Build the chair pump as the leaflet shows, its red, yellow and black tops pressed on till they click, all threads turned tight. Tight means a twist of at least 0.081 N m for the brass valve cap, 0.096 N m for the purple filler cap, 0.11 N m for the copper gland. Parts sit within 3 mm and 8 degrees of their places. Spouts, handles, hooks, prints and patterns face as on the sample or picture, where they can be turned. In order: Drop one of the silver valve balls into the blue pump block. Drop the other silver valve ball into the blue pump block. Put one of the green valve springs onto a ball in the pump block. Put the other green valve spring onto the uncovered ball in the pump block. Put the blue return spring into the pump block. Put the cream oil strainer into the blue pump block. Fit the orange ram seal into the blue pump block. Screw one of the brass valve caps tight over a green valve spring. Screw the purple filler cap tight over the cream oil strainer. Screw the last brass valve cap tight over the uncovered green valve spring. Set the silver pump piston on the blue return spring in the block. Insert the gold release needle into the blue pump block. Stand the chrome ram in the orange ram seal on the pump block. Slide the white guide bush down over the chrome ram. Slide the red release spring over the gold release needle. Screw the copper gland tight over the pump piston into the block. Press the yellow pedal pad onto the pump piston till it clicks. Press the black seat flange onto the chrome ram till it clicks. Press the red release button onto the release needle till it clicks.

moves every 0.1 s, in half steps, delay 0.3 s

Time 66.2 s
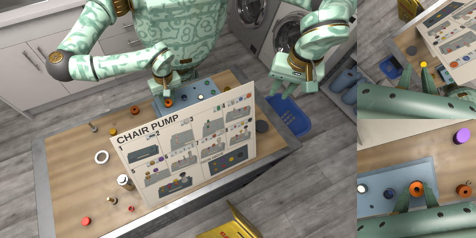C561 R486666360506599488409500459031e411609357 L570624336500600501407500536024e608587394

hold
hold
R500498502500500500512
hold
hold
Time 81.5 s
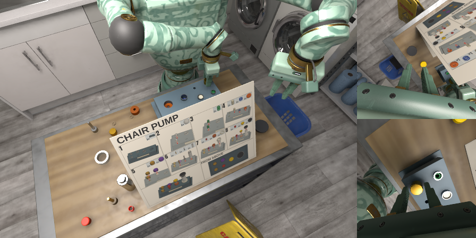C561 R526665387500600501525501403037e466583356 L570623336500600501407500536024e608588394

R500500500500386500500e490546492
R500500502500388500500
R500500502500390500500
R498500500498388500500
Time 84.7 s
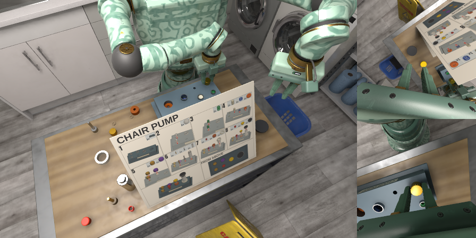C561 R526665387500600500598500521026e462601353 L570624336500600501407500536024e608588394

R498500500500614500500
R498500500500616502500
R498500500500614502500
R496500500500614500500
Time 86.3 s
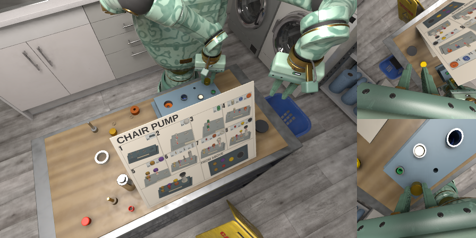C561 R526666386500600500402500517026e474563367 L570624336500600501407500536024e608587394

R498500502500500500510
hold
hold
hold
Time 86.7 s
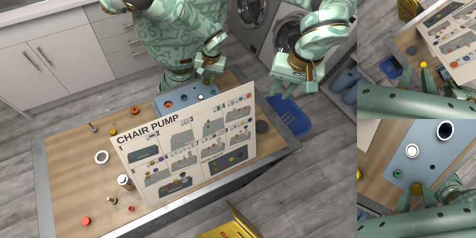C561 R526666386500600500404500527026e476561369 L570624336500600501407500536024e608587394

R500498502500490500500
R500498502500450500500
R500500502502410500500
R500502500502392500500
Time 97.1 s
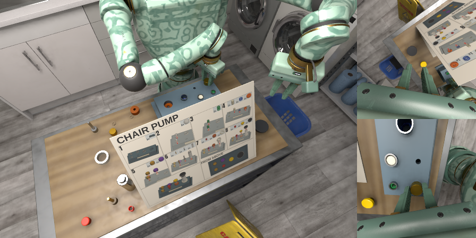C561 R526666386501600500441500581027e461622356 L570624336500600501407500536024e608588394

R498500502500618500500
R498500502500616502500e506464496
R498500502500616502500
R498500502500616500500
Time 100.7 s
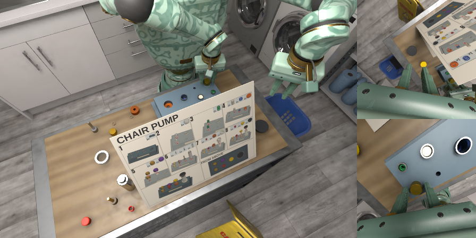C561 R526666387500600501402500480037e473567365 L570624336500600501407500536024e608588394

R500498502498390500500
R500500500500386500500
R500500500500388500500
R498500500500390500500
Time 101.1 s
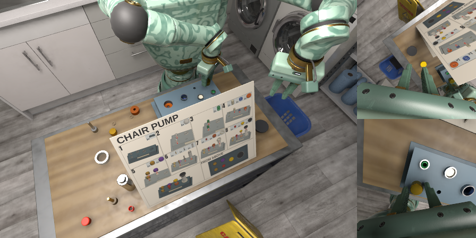C561 R526666387500600500452500412037e469576359 L570624336500600501407500536024e608588394

R498500502500388500500e490546488
R500500502500388500500
R500500502500388500500
R500500502498388500500
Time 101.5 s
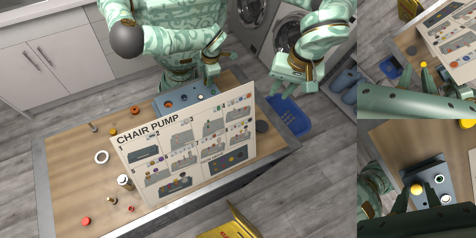C561 R526666387500600501535501406037e465585355 L570624336500600501407500536024e608588394

R500500502498388500500
R498500500500390500500e490542496
R498498500500388500500
R500500500500386500500
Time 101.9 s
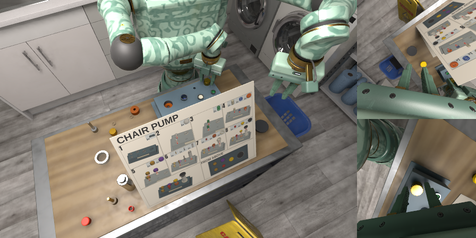C561 R526666387500600500594500466037e463594353 L570623336500600501407500536024e608588394

R500500502500388500500e496542502
R500500502500388500500
R500500500498386500500
R500500500500388500500
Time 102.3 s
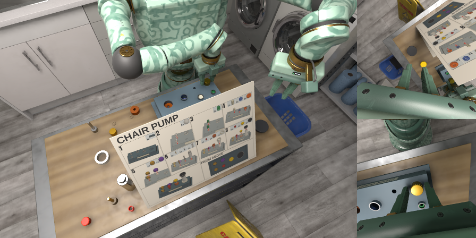C561 R526666387500600501587500550037e462603353 L570624336500600501407500536024e608588394

R498498502500390500500e496544506
R498498502500388500500
R500500500500388500500
R500500500500394500500
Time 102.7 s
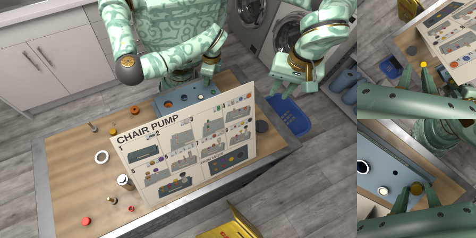C561 R526666387500600500508500600037e461614354 L570624336500600501407500536024e608588394

R500500502500418500500
R500500502500450500485
R500500500500476500500
hold
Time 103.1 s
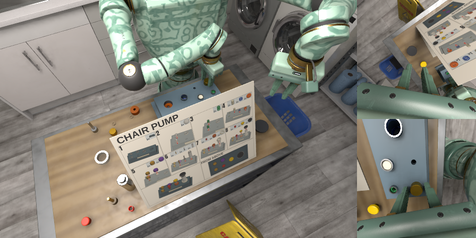C561 R526666386500600500441500581037e461620356 L570623336500600501407500536024e608588394

hold
R498500502500510500494
R498500502500550500500e500488496
R498500502500594500500
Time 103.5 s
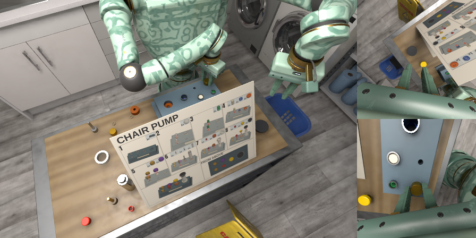C561 R526666386500600500428500570027e461623356 L570624336500600501407500536024e608588394

R498500502500614500500
R500500502500500500500
R500498502500446500504
hold
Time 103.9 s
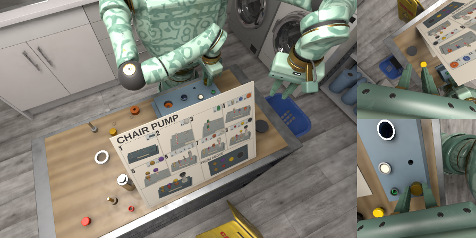C561 R526666386500600500468500595028e461619355 L571624336500600501407500536024e608588394

hold
hold
R500498502500506500500
R500498502500538500500e500494498
R500498502500568498500
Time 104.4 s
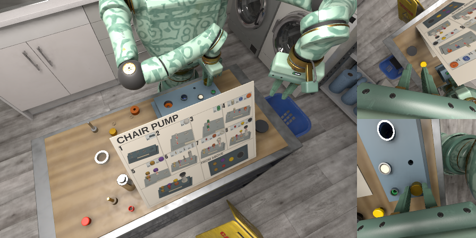C561 R526666386500600500458500591027e461618355 L570624336500600501407500536024e608588394

R500498502500560498500
R500498502500538500500
R498498502500520500500
hold
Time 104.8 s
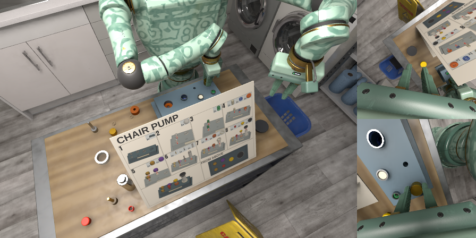C561 R526666386500600500483500599027e461617355 L570624336500600501407500536024e608588394

hold
R498498502500538502500
R498498502500572500500
R500498502500564500500
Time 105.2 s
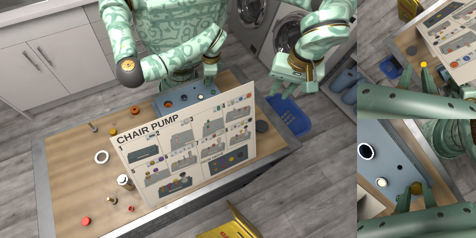C561 R526666386501600500501500600027e461615354 L571624336500600501407500536024e608588394

R500498500500540500500
R500498500500518500500
R500498500500506500500
hold
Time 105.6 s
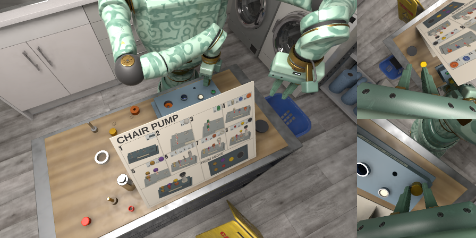C561 R526666387500600500537500593028e461610353 L570624336500600501407500536024e608588394

hold
hold
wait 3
R500498502500540500500
R500498502500574500500e502480498
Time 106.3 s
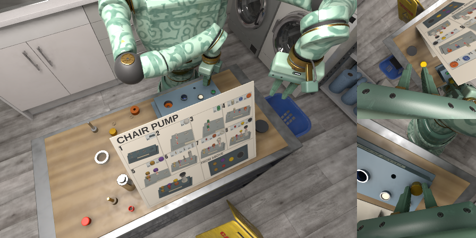C561 R526666387500600500544500590027e461610353 L570623336500600501407500536024e608588394

R500498502500564500500
R500498500500540500500
R500498500500518500500
hold
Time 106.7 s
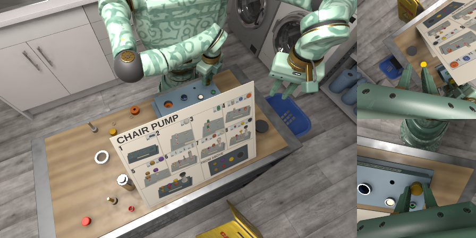C561 R526666387500600501571500571028e462607353 L570624336500600501407500536024e608588394

hold
R500498502498502500510
hold
hold
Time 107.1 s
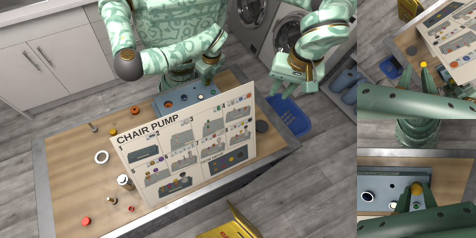C561 R526666386500600501578500562027e462606353 L570624336500600501407500536024e608588394

hold
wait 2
R498486502
R498472500
R492462492500504500500
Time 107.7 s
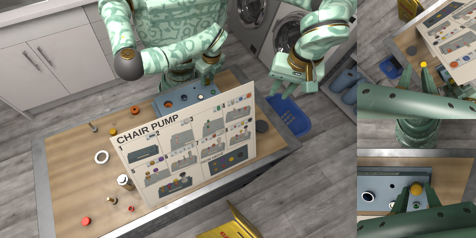C561 R526666387500600500579500561037e462605353 L570624336500600501407500536024e608588394

R479458483500510500512
R454468462500520500500
R432480441502528500500
R421496431502532500500
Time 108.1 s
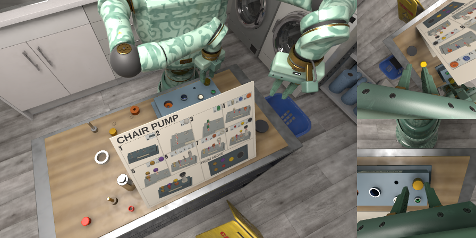C561 R525660385500600500580500560037e461601353 L571624336500600501407500536024e608588394

R419506429500536500500
R419510429500538500500
R421510431500536502500
R423512429498536502500
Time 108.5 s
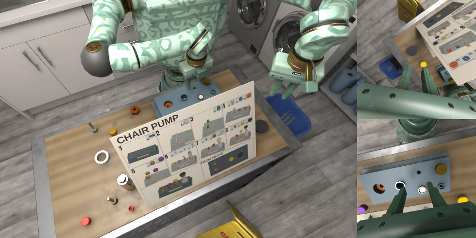C561 R510657372501600501591499540049e444597350 L570624336500600501407500536024e608588394

R423512425498538500500
R421512425500536500500
R423514425500530502500
R425514421500522502500
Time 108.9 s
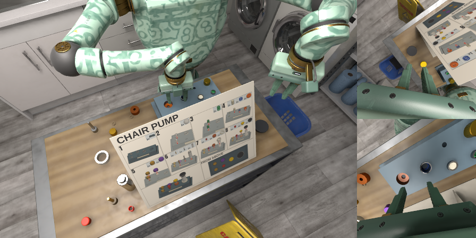C561 R493659356501600500599499513049e422598352 L570624336500600501407500536024e608588394

R427514421498514500500
R429522423498508500500
R437528430
R456534452
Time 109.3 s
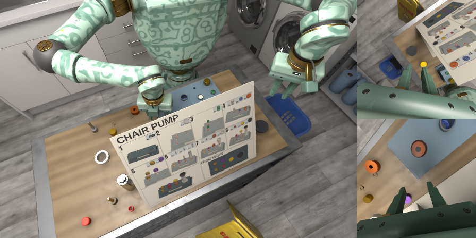C561 R474663336501600501600499491049e404601359 L571624336500600501407500536024e608588394

R479536477
R496522492
hold
hold
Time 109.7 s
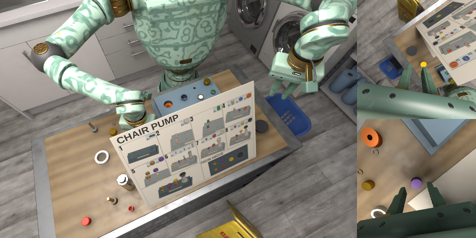C561 R464669325501600501599499489049e401605361 L570624336500600501407500536024e608588394

R500498502
R500502502
R500516500
R500530500
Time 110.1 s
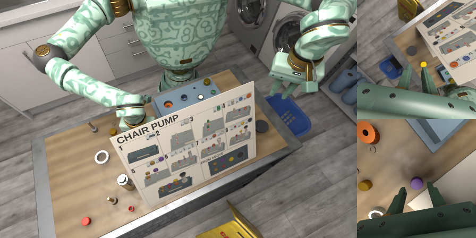C561 R464671325501600500599499490049e401607361 L570623336500600501407500536024e608588394

R500532500
R500526500
R500514502
hold
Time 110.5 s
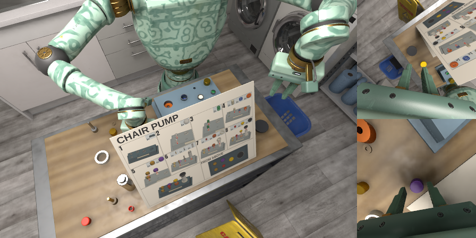C561 R464676325501600500599499490049e401609361 L570624336500600501407500536024e608588394

hold
R500500502500500500478
hold
hold
hold
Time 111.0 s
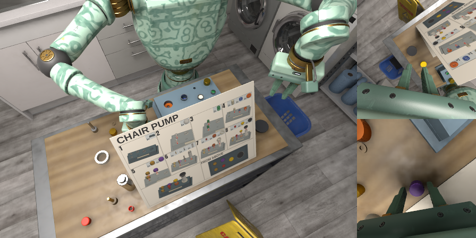C561 R464678325501600500599499490049e402610361 L570623336500600501407500536024e608588394

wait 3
R500498500e502478496
Re506462492
Re508456492
Re510458492
